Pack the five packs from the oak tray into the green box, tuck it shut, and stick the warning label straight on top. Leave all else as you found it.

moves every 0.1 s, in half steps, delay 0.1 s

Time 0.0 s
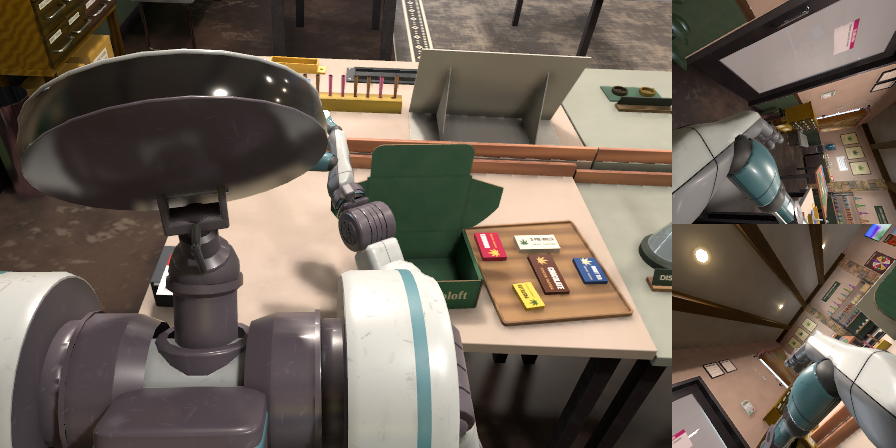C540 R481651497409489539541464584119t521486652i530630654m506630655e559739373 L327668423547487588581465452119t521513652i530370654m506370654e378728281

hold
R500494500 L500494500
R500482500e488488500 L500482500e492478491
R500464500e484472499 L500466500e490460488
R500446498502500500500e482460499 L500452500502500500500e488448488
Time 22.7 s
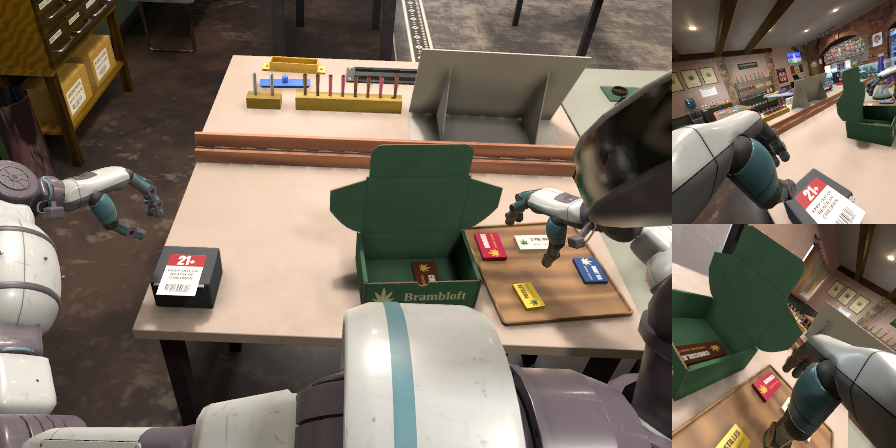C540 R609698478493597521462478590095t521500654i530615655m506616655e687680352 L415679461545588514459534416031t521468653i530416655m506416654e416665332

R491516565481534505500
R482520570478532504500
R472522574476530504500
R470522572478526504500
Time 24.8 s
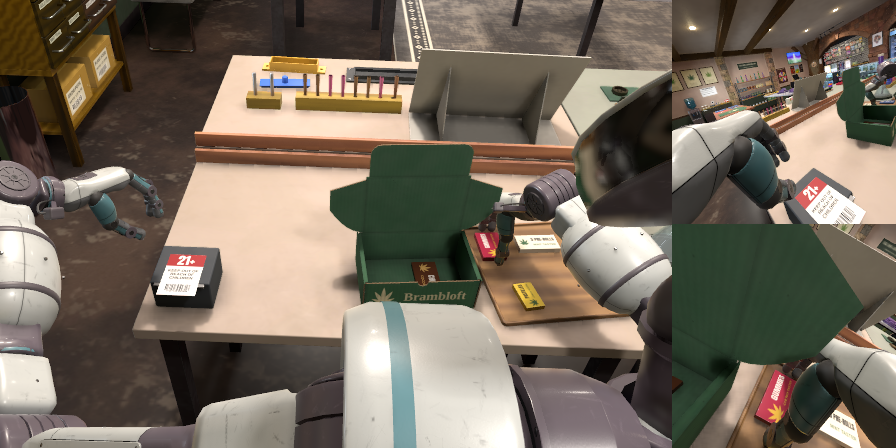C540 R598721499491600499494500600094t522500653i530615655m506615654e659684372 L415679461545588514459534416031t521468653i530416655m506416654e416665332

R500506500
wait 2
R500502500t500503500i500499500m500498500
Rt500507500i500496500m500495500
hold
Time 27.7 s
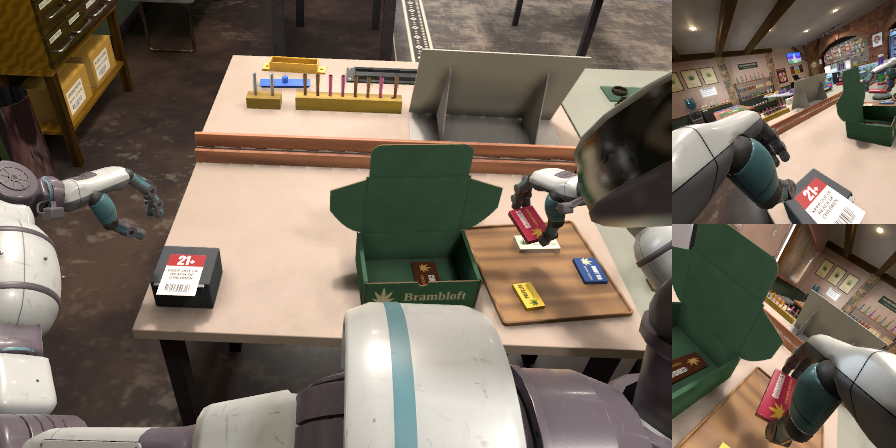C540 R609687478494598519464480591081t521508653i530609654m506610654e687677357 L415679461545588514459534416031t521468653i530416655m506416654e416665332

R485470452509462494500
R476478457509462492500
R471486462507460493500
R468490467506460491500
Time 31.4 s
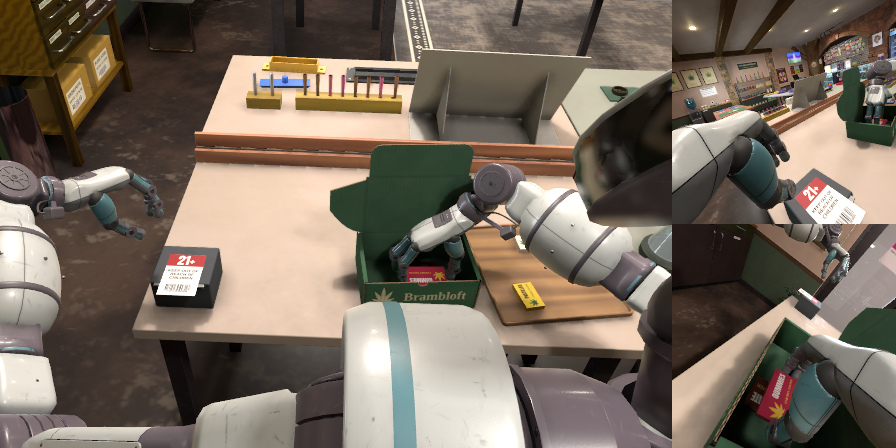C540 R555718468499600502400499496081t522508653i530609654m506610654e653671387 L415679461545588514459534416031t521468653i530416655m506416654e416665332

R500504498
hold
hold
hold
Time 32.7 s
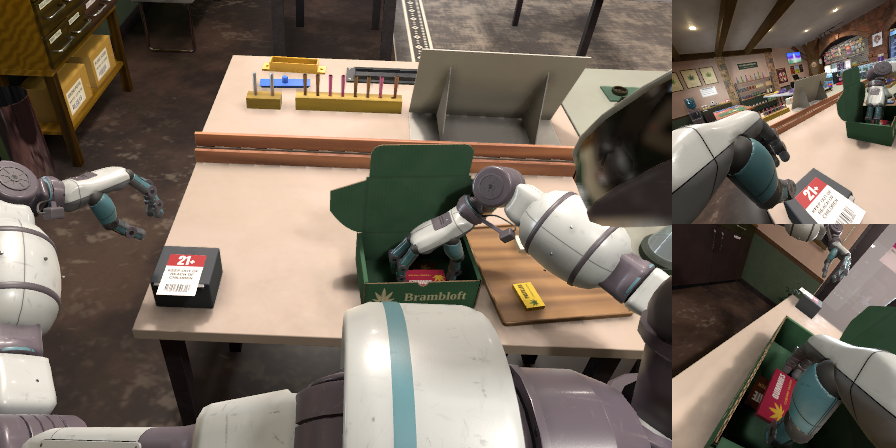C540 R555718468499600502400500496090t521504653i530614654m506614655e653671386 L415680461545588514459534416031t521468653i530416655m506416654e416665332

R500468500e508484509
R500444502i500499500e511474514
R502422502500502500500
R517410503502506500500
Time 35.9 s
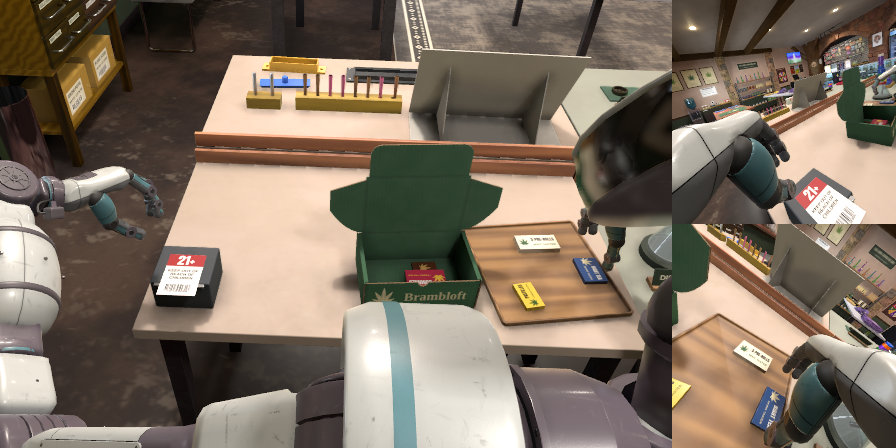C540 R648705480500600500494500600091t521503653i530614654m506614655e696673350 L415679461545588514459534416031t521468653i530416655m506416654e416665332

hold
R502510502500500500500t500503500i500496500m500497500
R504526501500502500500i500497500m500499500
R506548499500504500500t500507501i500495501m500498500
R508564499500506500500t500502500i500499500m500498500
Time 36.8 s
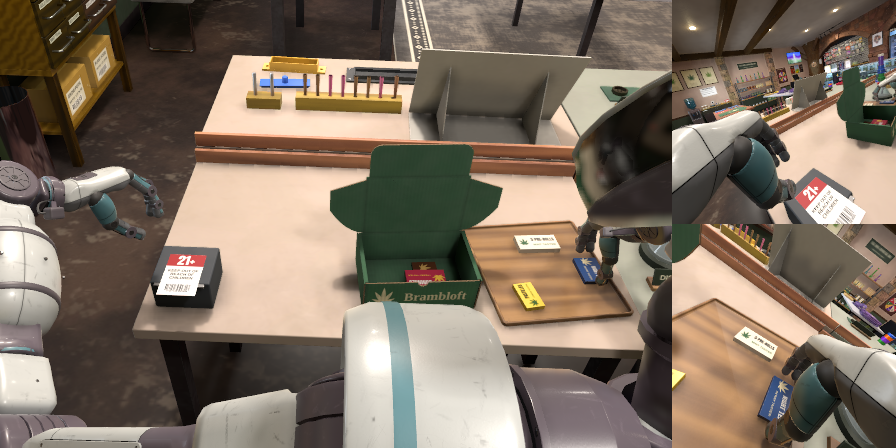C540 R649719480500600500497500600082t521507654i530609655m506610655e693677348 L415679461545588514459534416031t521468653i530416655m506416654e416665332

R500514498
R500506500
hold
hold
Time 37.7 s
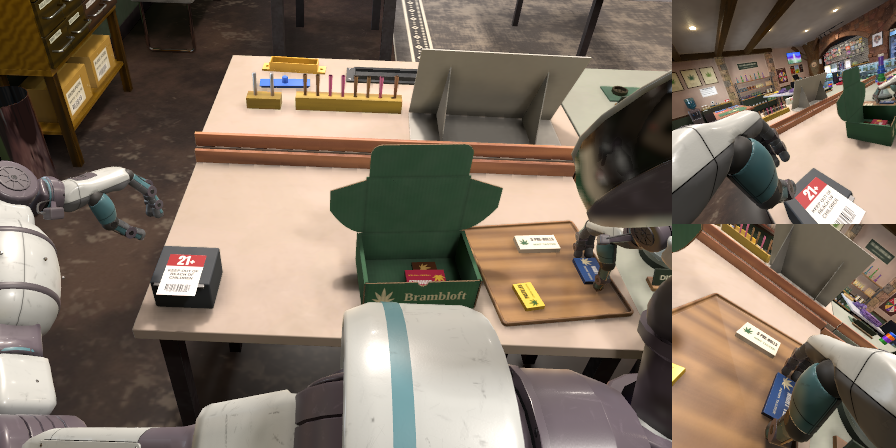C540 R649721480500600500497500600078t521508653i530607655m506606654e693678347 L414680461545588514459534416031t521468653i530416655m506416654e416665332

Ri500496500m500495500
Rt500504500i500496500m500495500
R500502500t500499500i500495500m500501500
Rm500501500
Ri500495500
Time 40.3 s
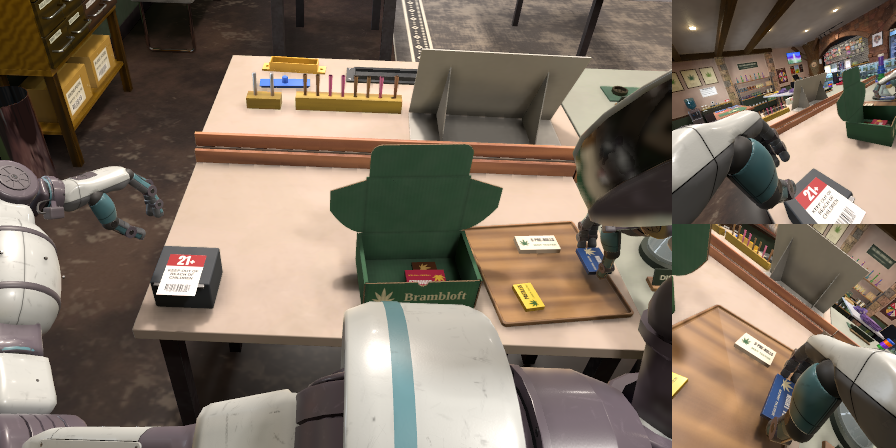C540 R646709480501600503490497599069t521511653i530600655m506601654e696674349 L415679461545588514459534416031t521468653i530416655m506416654e416665332

R448466491511464496500
R443478490511462496500
R444478492513462496500
R443480490513462496500
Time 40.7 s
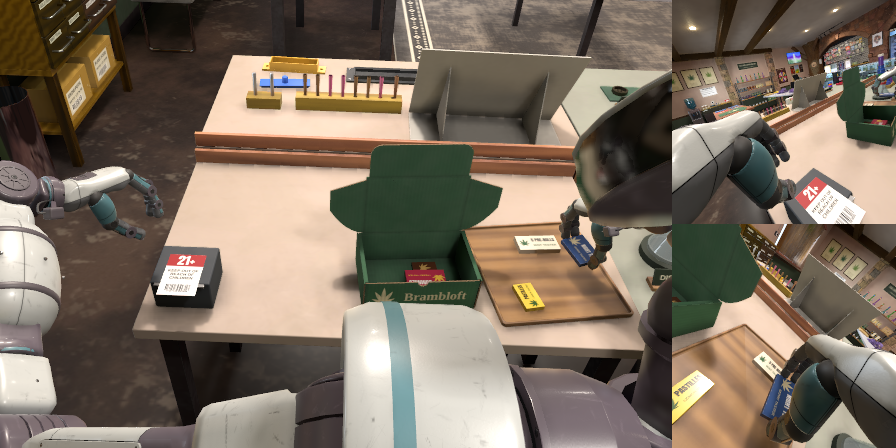C540 R635703478503599513465489593069t521511653i530600655m506601654e698672348 L415679461545588514459534416031t521468653i530416655m506416654e416665332

R443480490513462496500
R441480490511462496500
R438482493510462496500
R434484491508462497500
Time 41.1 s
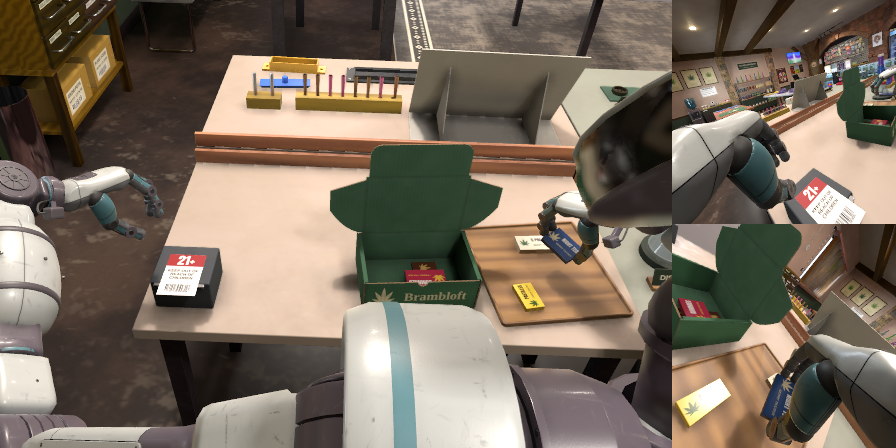C540 R623699477502597522442483579069t521511653i530600655m506601654e698670350 L415679461545588514459534416031t521468653i530416655m506416654e416665332

R430486492506460497500
R426486493501460496500
R422488493499460496500
R415494493495460497500
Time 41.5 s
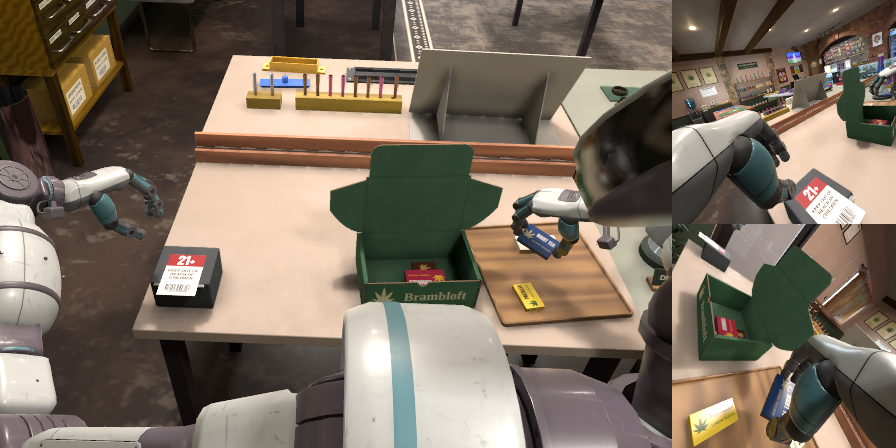C540 R608696475499597525421484560069t521511653i530600655m506601654e695669357 L415679461545588514459534416031t521468653i530416655m506416654e416665332

R413496493493462495500
R408496494489462496500
R406500494487462496500
R404502495485462495500
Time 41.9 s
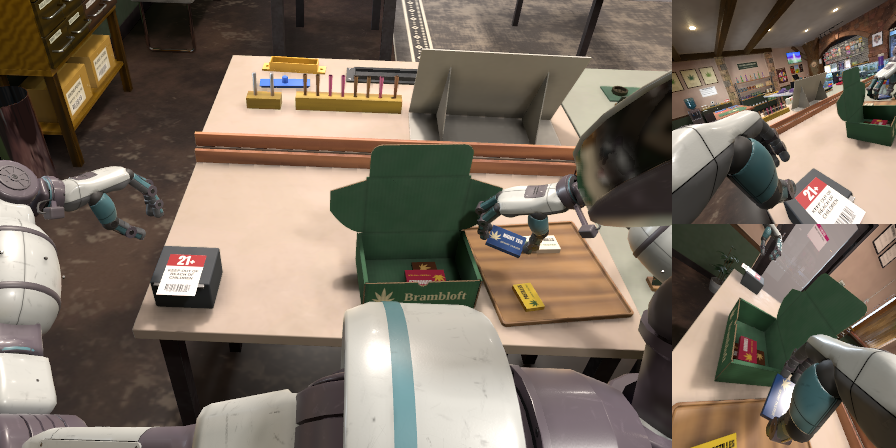C540 R590696474497598518408490537069t521511653i530600655m506601654e684667370 L415679461545588514459534416031t521468653i530416655m506416654e416665332

R404502495485464495500
R404500495485464495500
R403502493485464495500
R408500494487464494500
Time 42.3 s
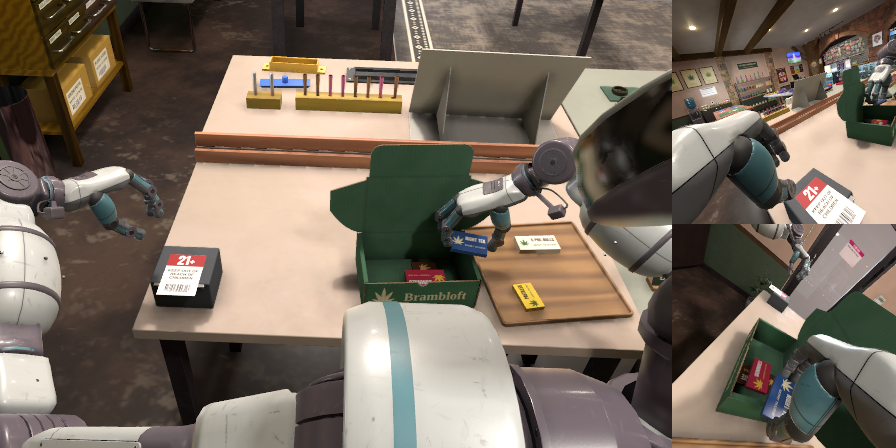C540 R570696472498600507401497513069t521511653i530600655m506601654e668665384 L415680461545588514459534416031t521468653i530416655m506416654e416665332

R416502495487468494500
R438500497491476495500
R461500499496486499500e462486527
R484500499498494500500
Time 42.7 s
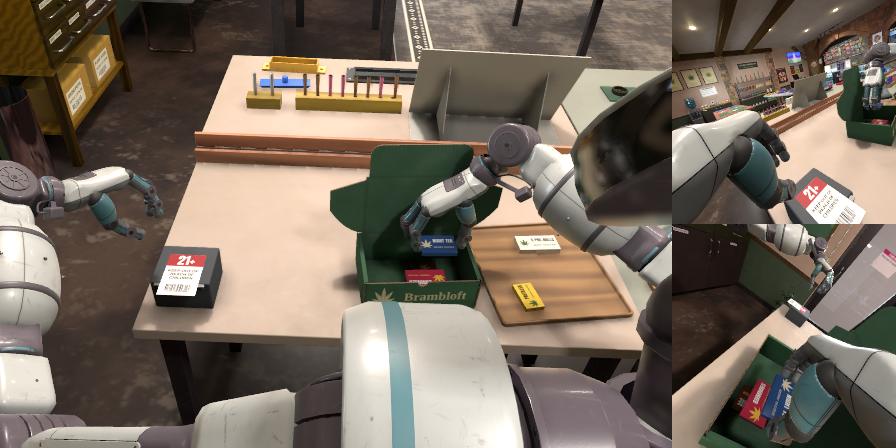C540 R557696471500600501400500495069t521511653i530600655m506601654e655662392 L414680461545588514459534416031t521468653i530416655m506416654e416665332

R494500499498498500500t502511500m500497500
hold
hold
hold
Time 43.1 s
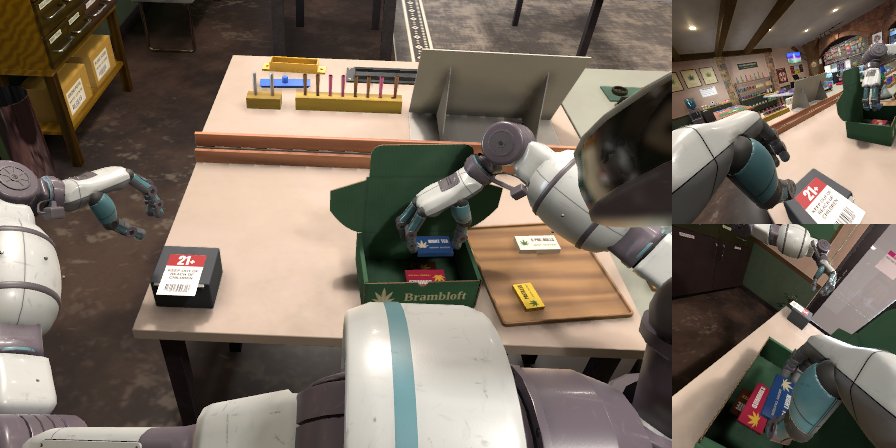C540 R556696470500600500400500494069t522511653i530600655m506601654e654662393 L415679461545588514459534416031t521468653i530416655m506416654e416665332

R497510496500494500500
R495524495500490500500
R495550495
R498568498
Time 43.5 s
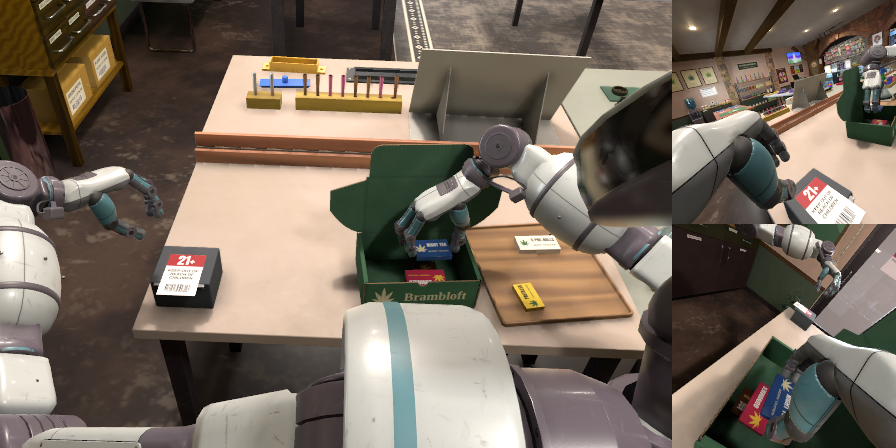C540 R555701470500600500401500489069t522511653i530600655m506601654e653663393 L415679461545588514459534416031t521468653i530416655m506416654e416665332

R500576498
R500568500
R500550500t500511499
R500530500
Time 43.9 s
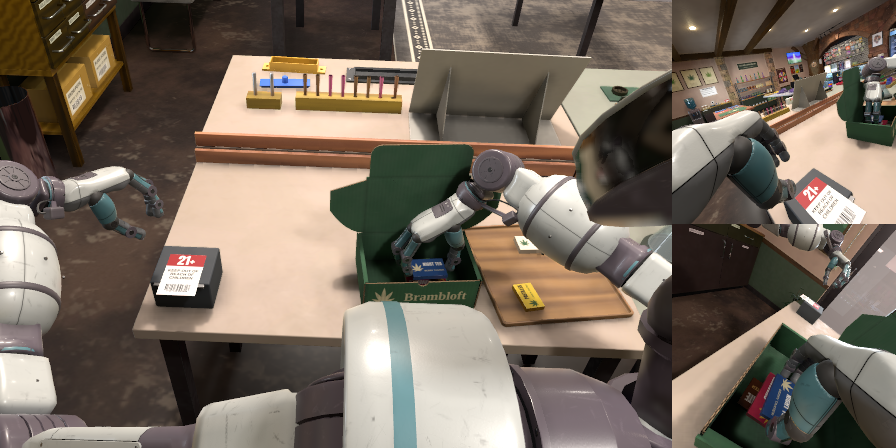C540 R555715470500600499401500489069t522511653i530600655m506601654e651668390 L415680461545588514459534416031t521468653i530416655m506416654e416665332

hold
hold
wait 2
Rt500506500i500496500m500498500
Rt501500500i500499500m500499500
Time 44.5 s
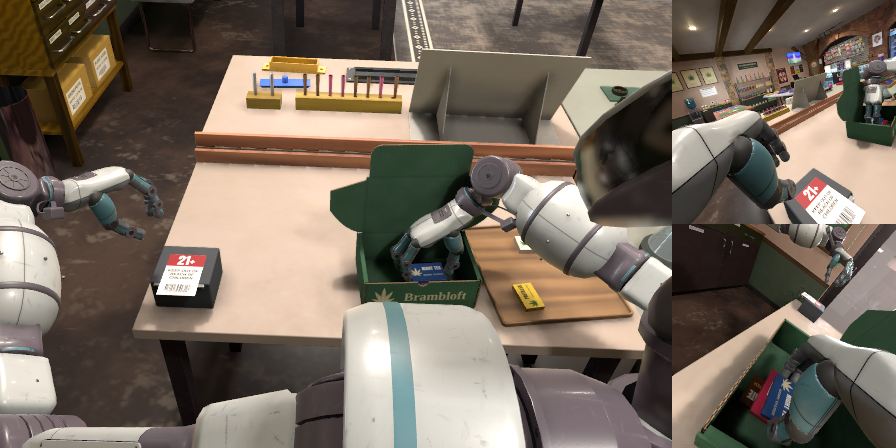C540 R555716470500600500401500490071t522509653i530600655m506601654e651669389 L415679461545588514459534416031t521468653i530416655m506416654e416665332

R500500500t500499500i500501500m500501500
Ri500501500
R500498500t499500500i500501500m500502500
Rt500499500i500501500m500502500
R500496500t500496500i500506500m500506500
R500492500t500497500i500507500m500506500
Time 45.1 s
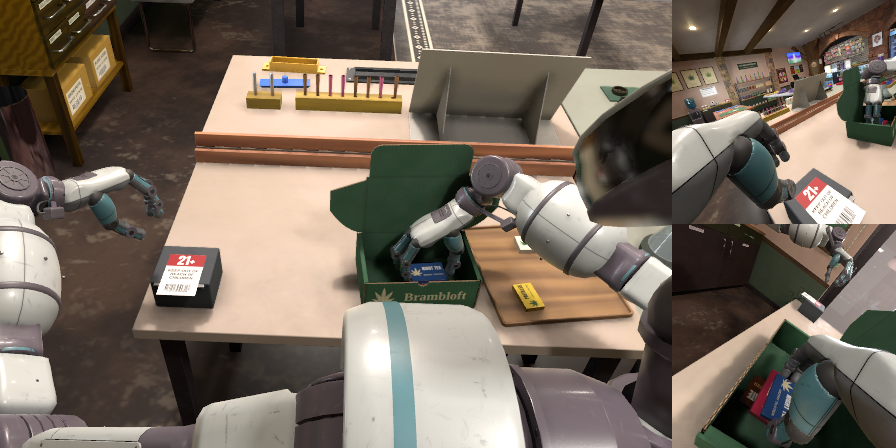C540 R555716470500600500401500490074t522508653i530602655m506603654e651669390 L415680461545588514459534416031t521468653i530416655m506416654e416665332

R500484500t500499500i500505500m500504500
R500472500t500502500
R500448500
R502426500e517470515
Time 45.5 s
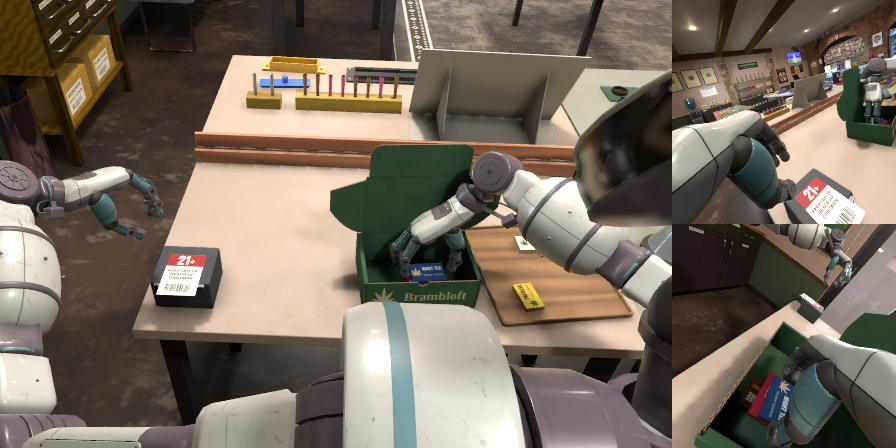C540 R555712470500600500401500490081t522507653i530608655m506608654e652667390 L415679461545588514459534416031t521468653i530416655m506416654e416665332

R514420498504508501500
R529432493507518505500
R544462486509526506500
R554488484512532508500
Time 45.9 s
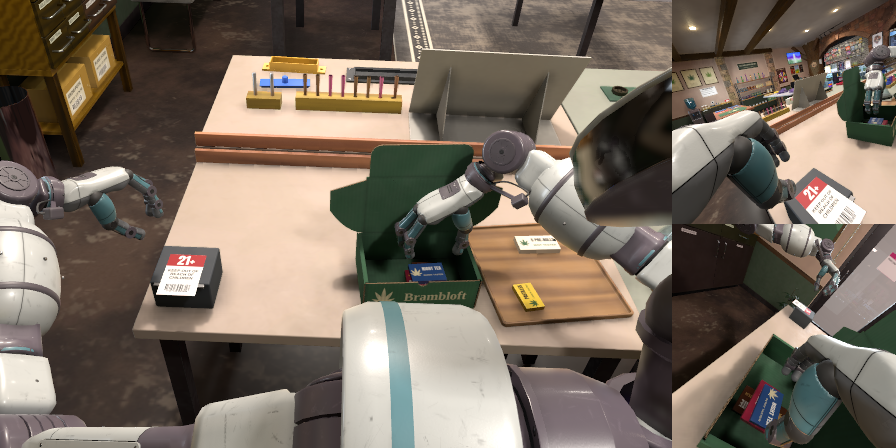C540 R559697469498600504400498497080t522507653i530608655m506608654e661664388 L414680461545588514459534416031t521468653i530416655m506416654e416665332

R558506482512534508500
R558508484514536510500
R556508484514534510500
R554510482514534508500
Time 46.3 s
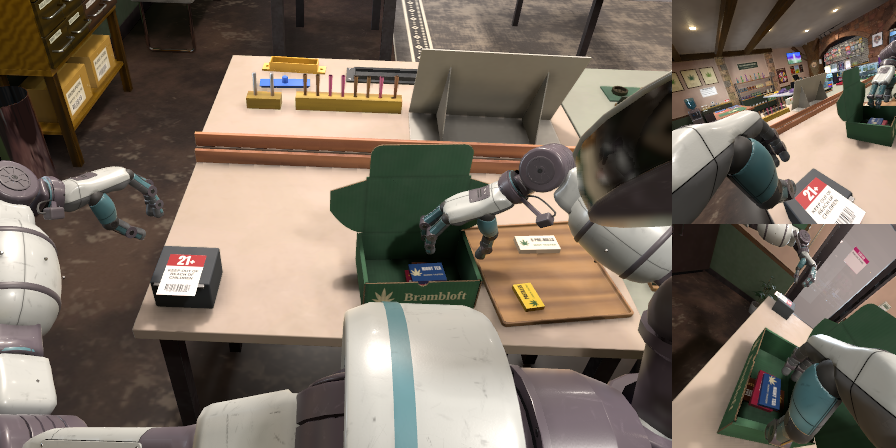C540 R570697466495599513403492521080t522507653i530608655m506608654e676670375 L415679461545588514459534416031t521468653i530416655m506416654e416665332

R554508486512534508500
R555508490512536508500
R556508496509536506500
R555508502507536507500
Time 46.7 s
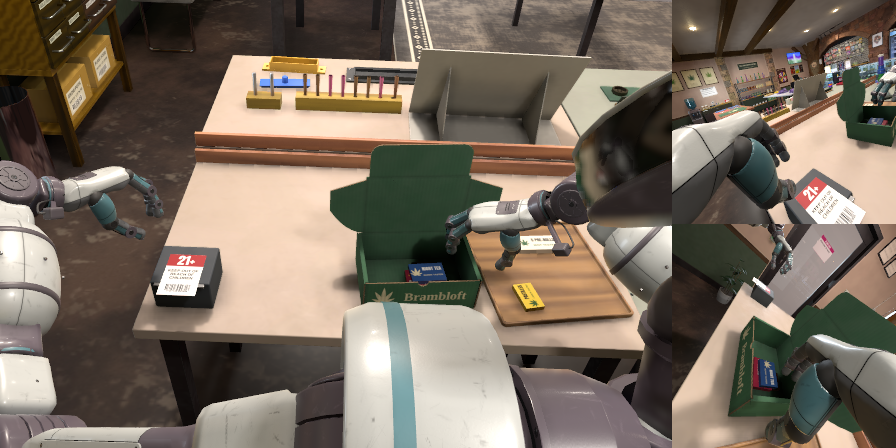C540 R581699464493597523411484544080t522507653i530608655m506608654e686674361 L415679461545588514459534416031t521468653i530416655m506416654e416665332

R557508512505536505500
R556510517503538504500
R555506527501538504500
R553508533497538505500
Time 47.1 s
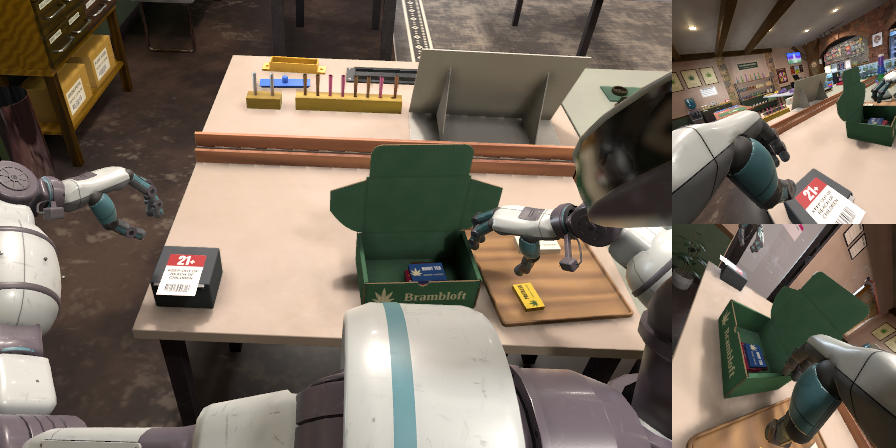C540 R593700467496596526426479565080t522507653i530608655m506608654e689677353 L415679461545588514459534416031t521468653i530416655m506416654e416665332

R552508542494536503500
R551508548492536501500
R550506556490536502500
R550506562488536502500
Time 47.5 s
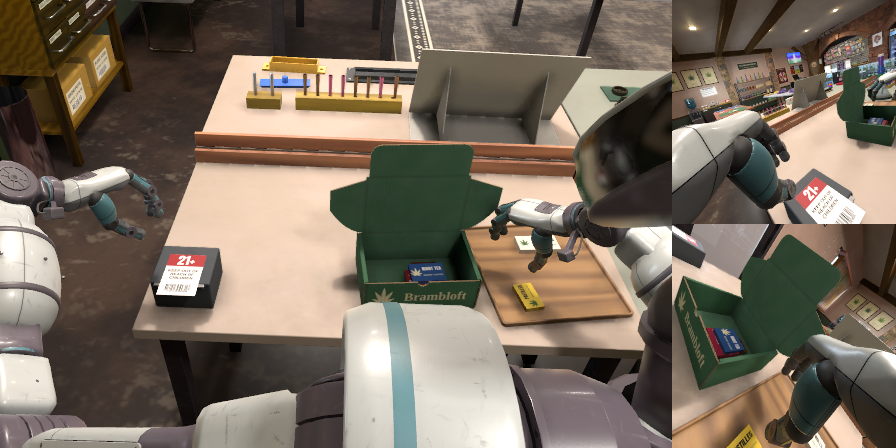C540 R604702475499598522446481582080t522507653i530608655m506608654e686679354 L415679461545588514459534416031t521468653i530416655m506416654e416665332

R548506565486536502500
R548506567486536502500
R550506566486536502500
R550506566486534502500e470484548
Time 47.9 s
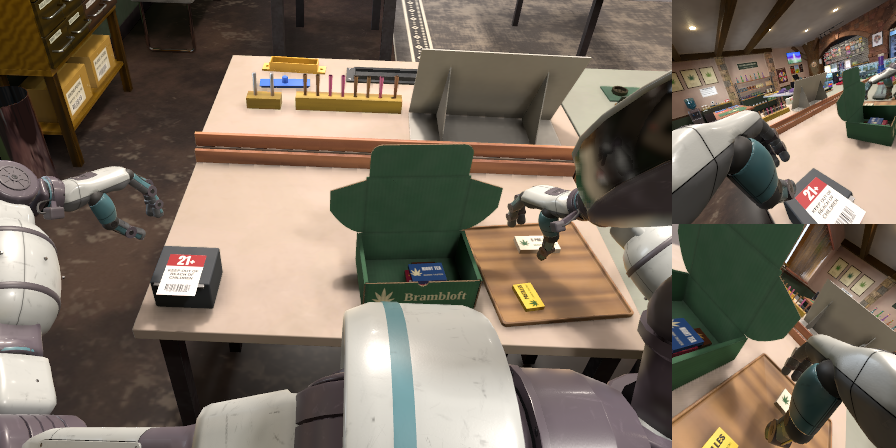C540 R614703488501599512469489594080t522507653i530608655m506608654e679679362 L415679461545588514459534416031t521468653i530416655m506416654e416665332

R548506563486534502500
R543504559486532502500
R532504543490524502500
R521500529496514499500
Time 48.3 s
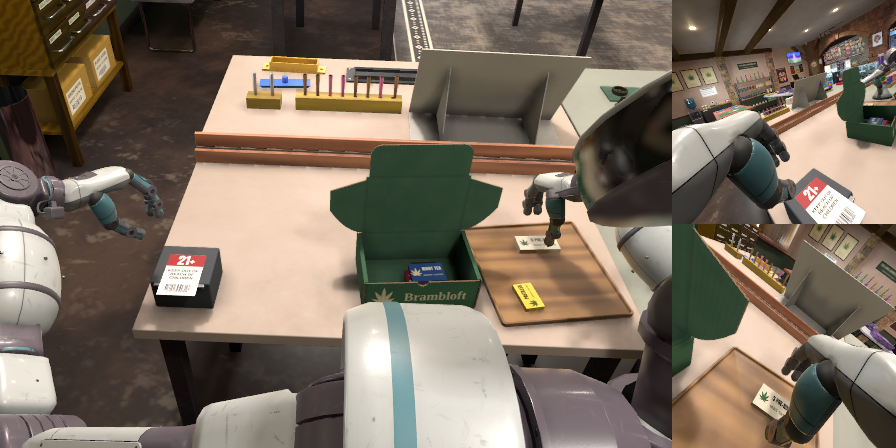C540 R623705500500600502491498600080t522507653i530608655m506608654e673676371 L415679461545588514459534416031t521468653i530416655m506416654e416665332

R510502512498506498500
hold
R500500502500502500500
hold
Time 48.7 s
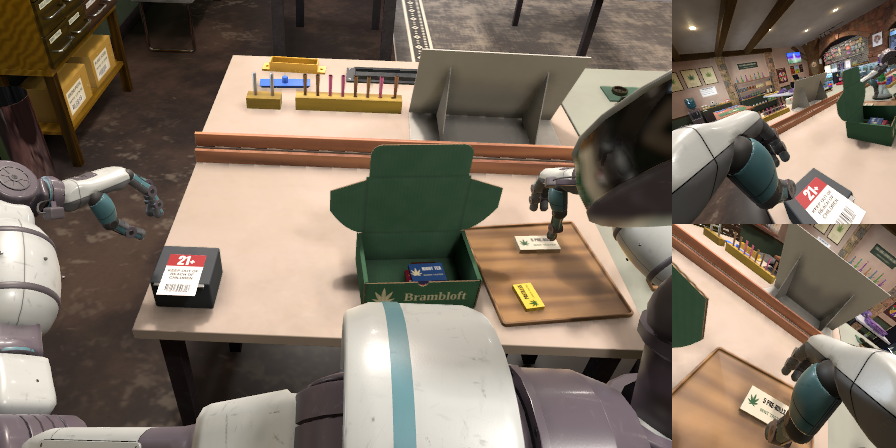C540 R625705502500600500495500600080t522507653i530608655m506608654e672675373 L415679461545588514459534416031t521468653i530416655m506416654e416665332

hold
hold
R500512498t500503500i500499500m500498500
R498526498t500506500i500496500m500495500
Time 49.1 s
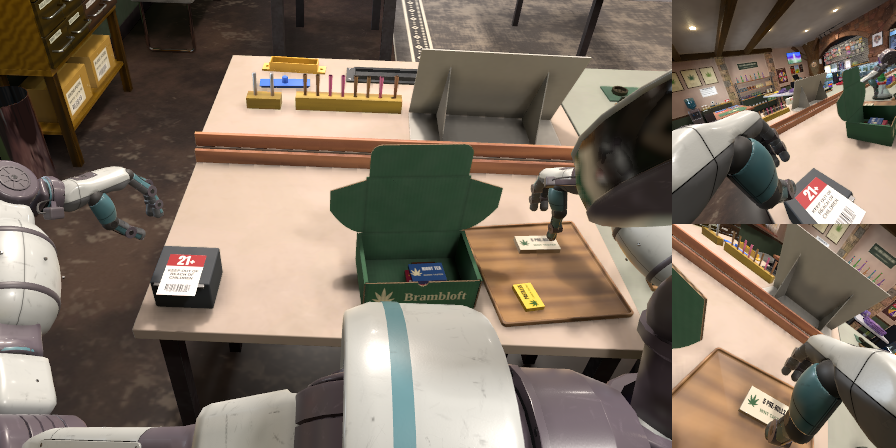C540 R625705502500600500496500600079t522508653i530608655m506608654e672675373 L415679461545588514459534416031t521468653i530416655m506416654e416665332

R495550497500498500500t499506500i500492500m500491500
R495560497t499506500i500490500m500495500
R497560496t500505500i500496500m500495500
R500548498t500504500i500497500m500497500
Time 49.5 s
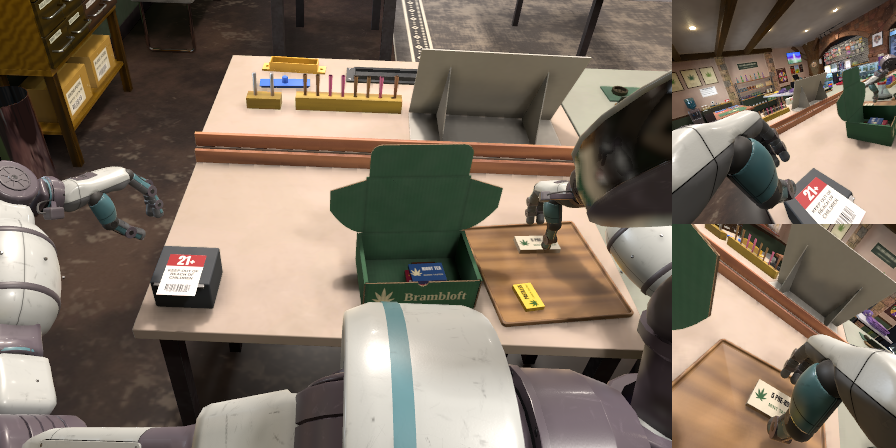C540 R624716501500600500495500600064t521515653i530599655m506600654e671679370 L415680461545588514459534416031t521468653i530416655m506416654e416665332

R500534500t500500501m500499500
R500526500t500504500i500495500m500499500
Rt500502500i500499500
Rt500503500i500498500m500498500
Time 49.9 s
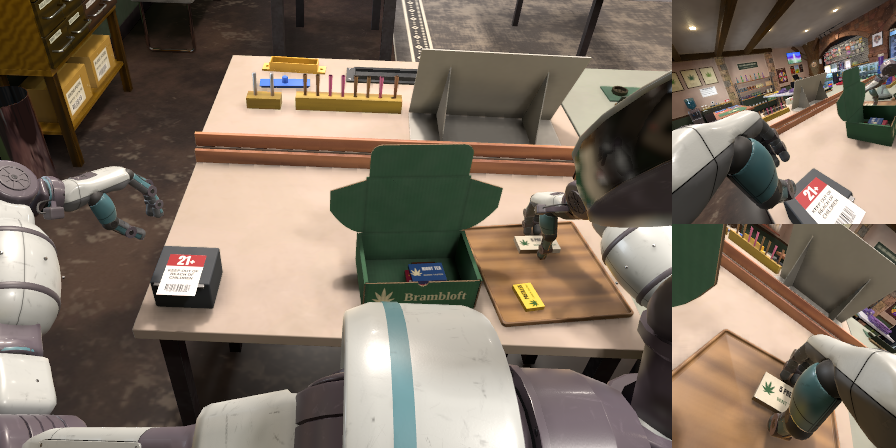C540 R624721502500600500495500600059t521518653i530597655m506598655e670680369 L414679461545588514459534416031t521468653i530416655m506416654e416665332

Rt500501500i500501500m500499500
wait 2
Rt500503500i500496500m500496500
R500500500t500505500i500495500m500495500
Rm500495500
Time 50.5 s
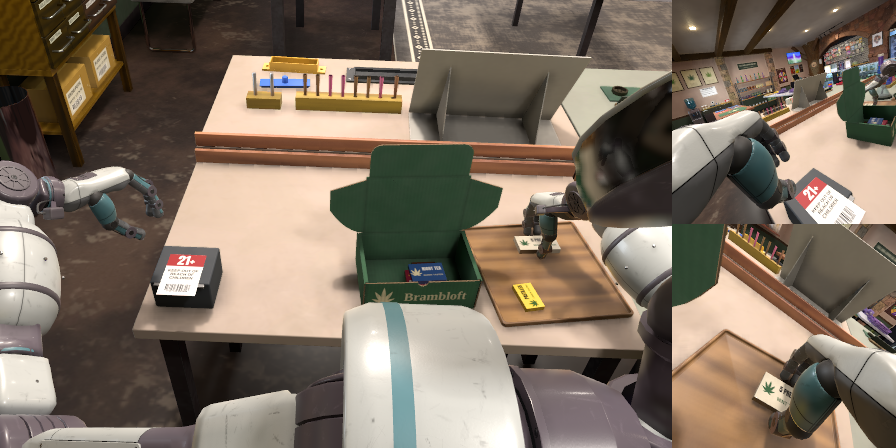C540 R624721502500600500495500600053t521520653i530595655m506594654e670680369 L415680461545588514459534416031t521468653i530416655m506416654e416665332

Rt500504500i500494500m500495500
Rt500504500i500494500m500495500
Rt500504500i500494500m500495500
Rt500501500i500499500m500499500
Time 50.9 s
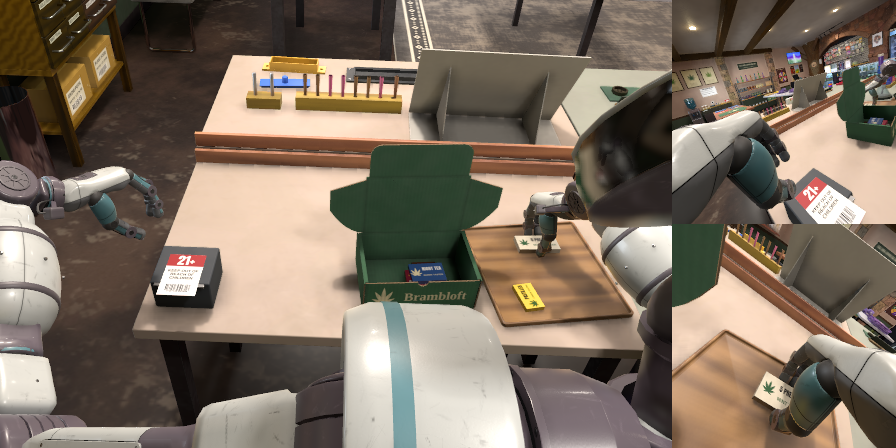C540 R624721502500600500495500600045t522523654i530589655m506589655e670680369 L415679461545588514459534416031t521468653i530416655m506416654e416665332

Rt500505499i500497499m500499499
Rt500509499i500495499m500498499
Rt500511498i500493498m500497499
hold
Rt501511498i500492499m500495499
hold
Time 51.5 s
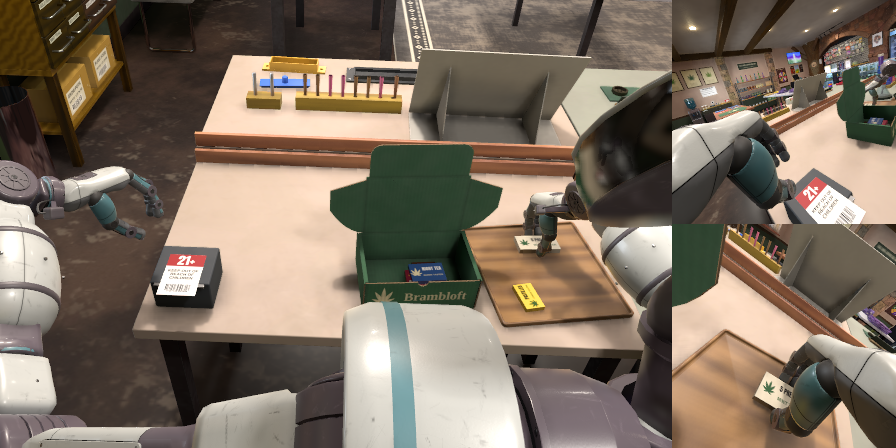C540 R624721501500600500495500600043t521525653i530588654m506589654e670680369 L415679461545588514459534416031t521468653i530416655m506416654e416665332

R500496500
R500490500
R500478500
R500464500
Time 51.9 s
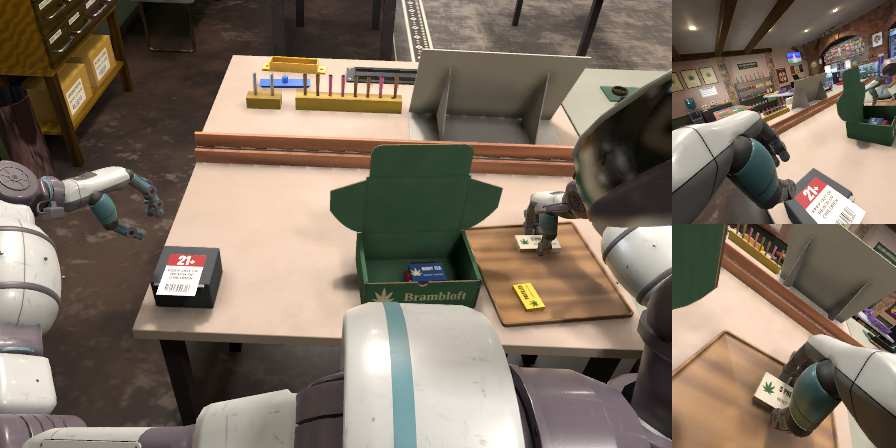C540 R624719501500600500495500600043t521525653i530588655m506589654e670680369 L415680461545588514459534416031t521468653i530416655m506416654e416665332

R494446491502494500500
R482432477506486499500e528484495
R466434457508478497500e537488481
R453448441512470498500
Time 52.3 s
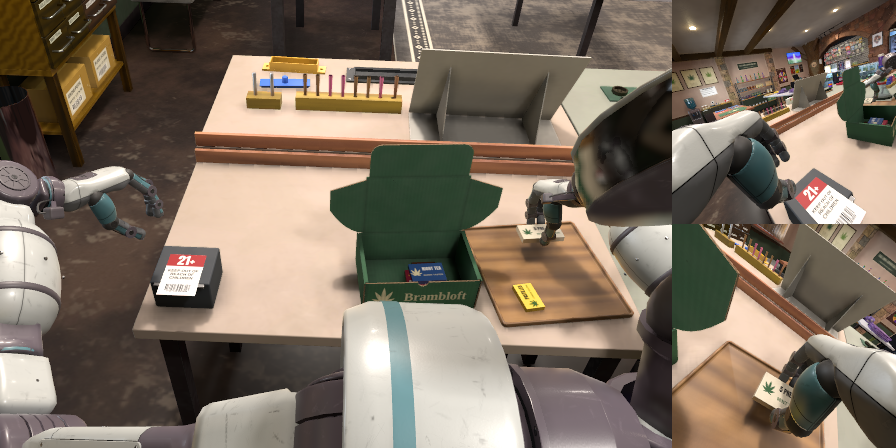C540 R621707497501600504487496599043t521525653i530588655m506589654e675677368 L415679461545588514459534416031t521468653i530416655m506416654e416665332

R447462432512464498500
R445468428512462498500
R443466431514462498500
R445470428514462498500
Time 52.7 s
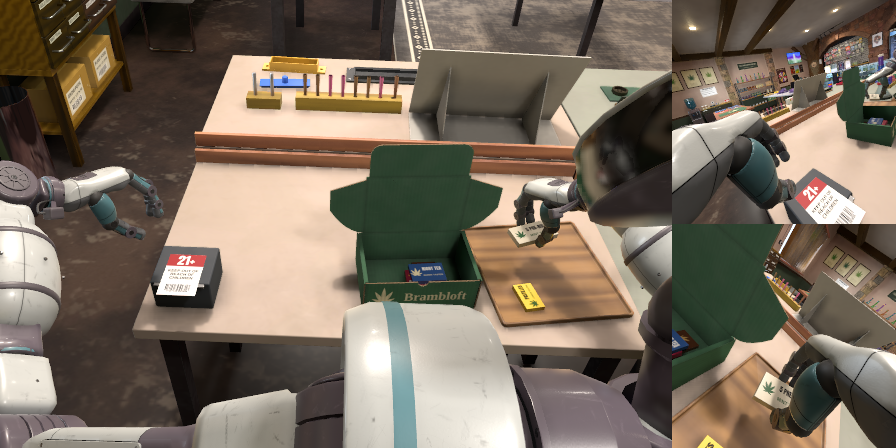C540 R611699484502599514463487592043t521525653i530588655m506589654e682678360 L415679461545588514459534416031t521468653i530416655m506416654e416665332

R445470432512462498500
R446472436510462498500
R444476445508462499500
R443480453506460497500
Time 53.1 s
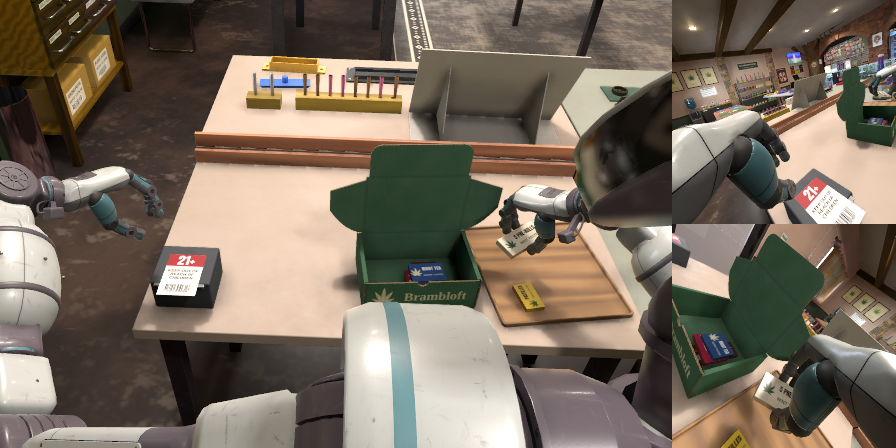C540 R600693472499597523440481578043t521525653i530588655m506589654e688677356 L415679461545588514459534416031t521468653i530416655m506416654e416665332

R441484464502460498500
R443488474499460496500
R440494480497460496500
R439498488495460497500
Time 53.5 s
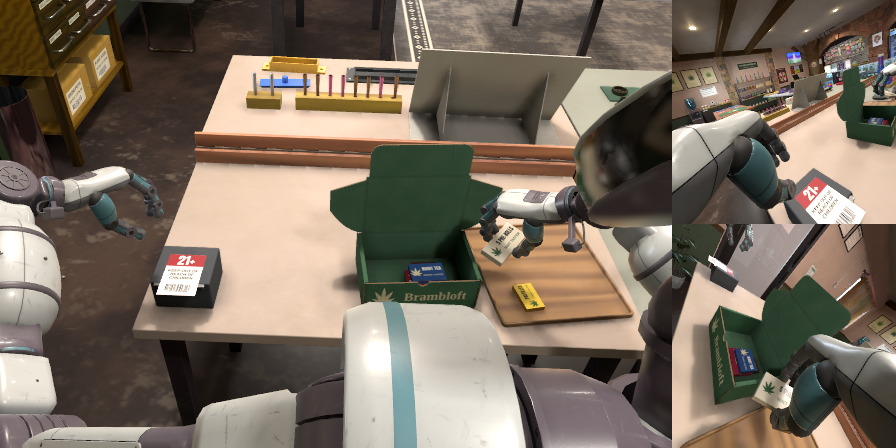C540 R588691466496597524421483558043t521525653i530588655m506589654e687674360 L415679461545588514459534416031t521468653i530416655m506416654e416665332

R438504497491462495500
R440506503491462494500
R441508508489462494500
R441510512487462494500
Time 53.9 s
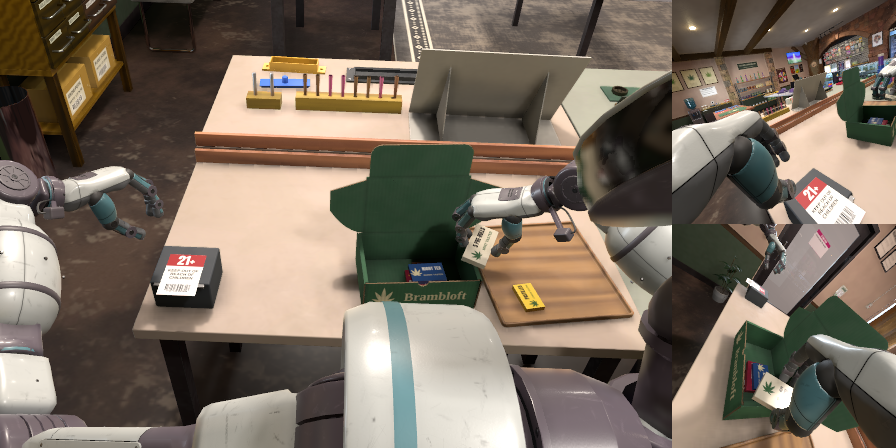C540 R576692465495598517407489536043t521525653i530588655m506589654e680670371 L415679461545588514459534416031t521468653i530416655m506416654e416665332

R442512514487462494500
R440512517487464494500
R440514519486464492500
R443512520486464492500
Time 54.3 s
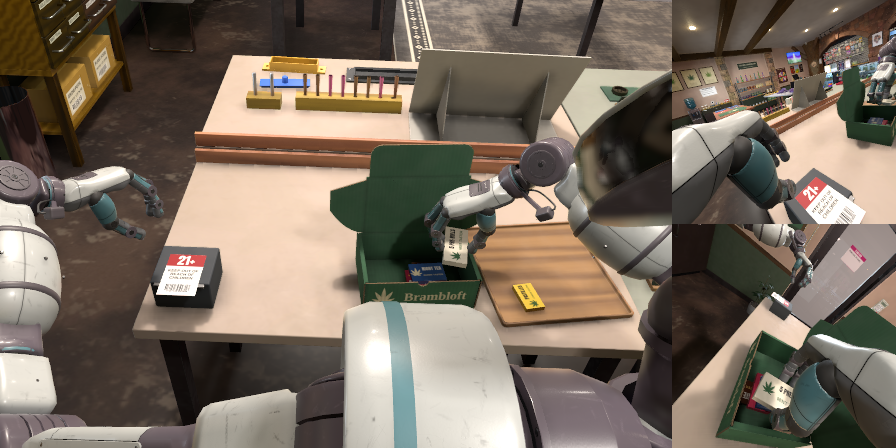C540 R564694468496600506401496511043t521525653i530588655m506589654e666666384 L415679461545588514459534416031t521468653i530416655m506416654e416665332

R450512515489470494500
R463508511493478495500
R479504506497488496500
R490500502498494498500
